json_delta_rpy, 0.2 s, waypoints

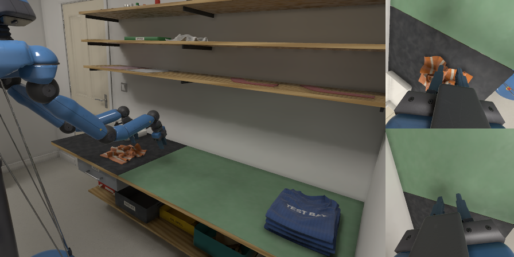R 746 -204 171, 38 1 -92, -89 -28 -37, 32. L 683 1 170, 38 1 -92, -89 -28 -37, 31. Base. Camera -308 -1291 758, 74 60 -30, 64 -77 4

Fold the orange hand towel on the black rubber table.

{"right": {"position": {"x": 0.2, "y": -1.3, "z": -0.5}, "rotation": {"roll": 0.1, "pitch": 0.0, "yaw": 0.0}}, "left": {"position": {"x": 0.1, "y": -1.2, "z": -0.2}, "rotation": {"roll": 0.1, "pitch": 0.0, "yaw": 0.0}}, "base": {"forward": -14.9, "left": 38.3, "turn_left": 0.6}}
